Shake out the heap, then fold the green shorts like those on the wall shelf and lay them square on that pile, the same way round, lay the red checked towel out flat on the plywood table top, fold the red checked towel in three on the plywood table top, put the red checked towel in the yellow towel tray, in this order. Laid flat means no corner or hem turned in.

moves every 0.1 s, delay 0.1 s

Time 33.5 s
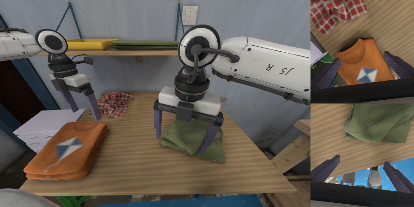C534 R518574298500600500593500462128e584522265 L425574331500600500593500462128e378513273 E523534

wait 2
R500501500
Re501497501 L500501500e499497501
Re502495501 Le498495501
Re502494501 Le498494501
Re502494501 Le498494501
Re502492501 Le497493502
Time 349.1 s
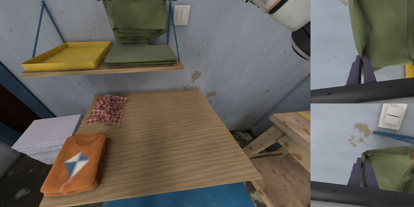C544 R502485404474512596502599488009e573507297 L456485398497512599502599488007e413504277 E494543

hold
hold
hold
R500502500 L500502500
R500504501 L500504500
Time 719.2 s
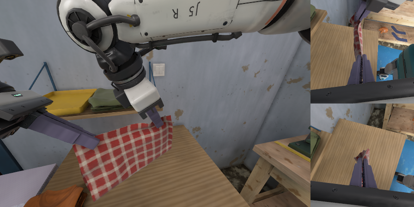C523 R502547316532585542547524415003e555487280 L464548295569569522547481414003e371526227 E489523

R502476513504494499500 L506476504498493497500e504488500
R501479511503494499500 L505479504498493497500
R501482510503495499500 L504481503498494497500
R500487508502496500500 L503485502499496498500
R500490506 L502490501499497499500
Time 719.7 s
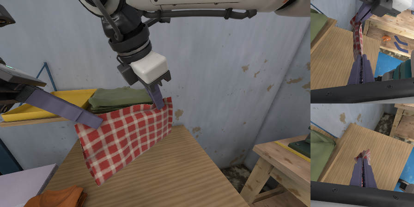C523 R502536322528583549556528422003e558486278 L467536298569567528556476421003e373520228 E489523

R501495504501499500500 L501495501
hold
R500500500
hold
hold
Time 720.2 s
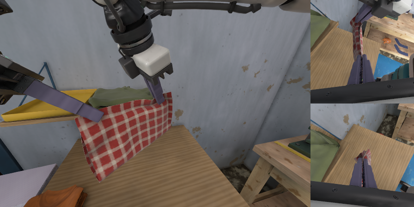C523 R503533324526582551558529424003e559485278 L468533298569566530559474423003e374519229 E489523

hold
hold
hold
B499500500
B492500500
B479500500
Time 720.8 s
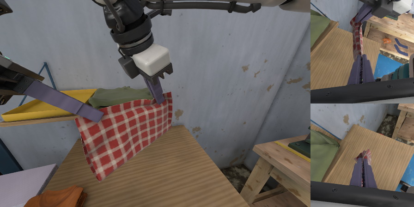C523 R502533324526582551558529424003e559485277 L468533298569566530559474423003e374519228 E489523

B464500500
L501498495 B452500499
B445500499
B446500500
B452500500
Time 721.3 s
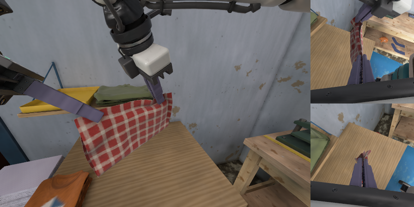C523 R502533324526582551558529424003e559485278 L468533298569566530558474423003e374519229 E489523

B463500499
B477500499
B492500501
B500500506
B502500515
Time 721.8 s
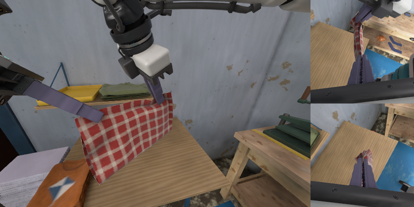C523 R502532324526582551558529424003e559486278 L468533298569566530559474423003e373519229 E489523

B501500524
L499499497 B500500533
B499500542
R499500501 B499500550
B500500556
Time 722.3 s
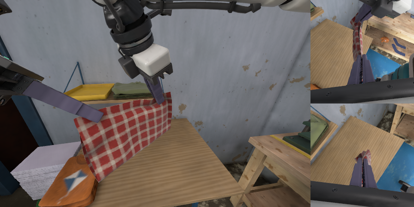C523 R502533324526582551558529424003e559485277 L468533298569566530559474423003e374519228 E489523

L499499499 B500500562
B500500568
B500500573
L499500500 B500500576
R499500500 L499500500 B500500579
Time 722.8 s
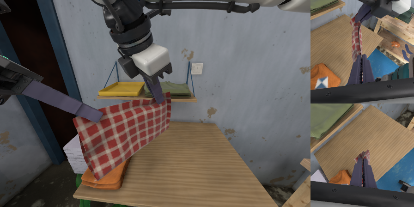C523 R502532324526582551558529424003e558485277 L468533298569566530559474423003e374519228 E489523

B500500580
B500500581
B500500580
B500500579
R501500500 B500500576
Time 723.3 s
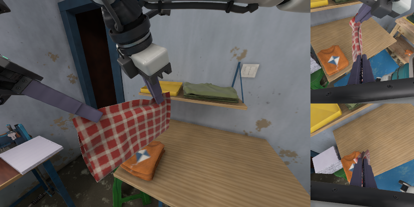C523 R502532324526582551558529424003e558485278 L467533298569566530559474423003e374519228 E489523

B500500572
B500500566
B500500561
B500500555
B500500548
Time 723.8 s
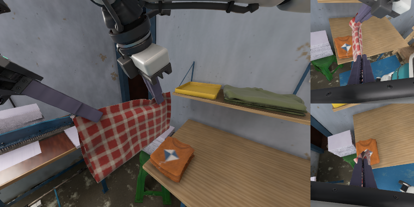C523 R502532324526582551558529424003e558485278 L467533298569566530559474423003e374519228 E489523

R501500500 B500500539
L501500500 B500500531
B500500522
B500500513
R502500501 L501500500 B501500503
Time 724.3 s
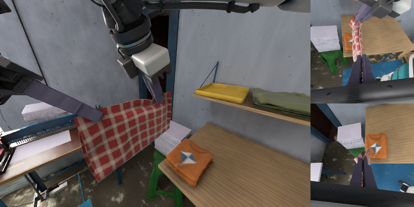C523 R502532324526582551558529424003e558485278 L468533298569566530559474423003e374519228 E489523

B508500491
B519500476
L500501503 B531499462
R501502504 B541498450
B549498441
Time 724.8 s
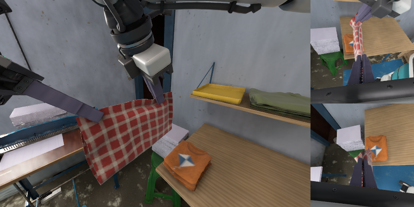C523 R503532325526582551558529424003e559486278 L468532298569566530559474423003e374519229 E489523

L501500501 B555497434
L500500501500501500500 B559496429
R501501501 B559496428
B557496430
B553497435
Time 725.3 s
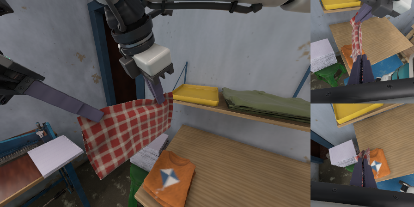C523 R503533324526582551558529424003e559485277 L468533298569566529558474423003e374519229 E489523

L501499498 B547497442
B538498453
L500499498 B528499466
B517500479
R499498497
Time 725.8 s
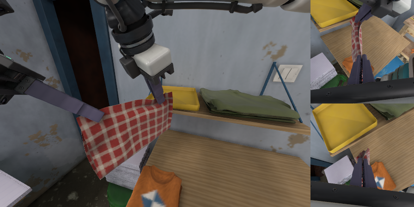C524 R503533324526582551558529424003e559485277 L468533298569566529558474423003e374519228 E489523

R498499498 L498499497501499500500
R499499498
hold
hold
hold
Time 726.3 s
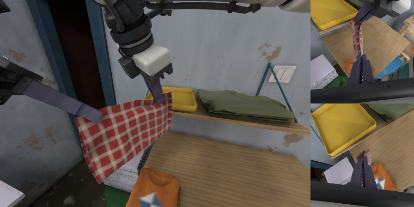C523 R502532324526582551558529424003e559486278 L468532298569566530559474423003e374519229 E489523

hold
hold
hold
hold
R500500500
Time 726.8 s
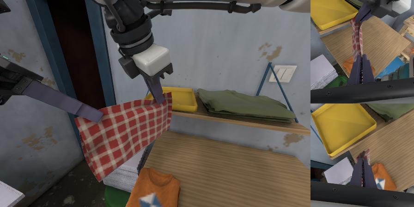C523 R503533324526582551558529424003e559485278 L468533298569566530559474423003e374519228 E489523

hold
hold
hold
hold
R501497501 L502496501500499500500
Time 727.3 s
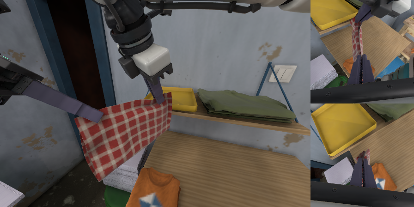C523 R502533324526582551558529424003e559485278 L468533298569566530559474423003e374519228 E489523

R502493503501499500500 L503492501500499499500
R503489505501498500500 L505488502500498498500
R503486507502497500500 L507486503499496498500
R504483508503496500500 L508483503499495497500
R505480509503496499500 L510480503499494497500
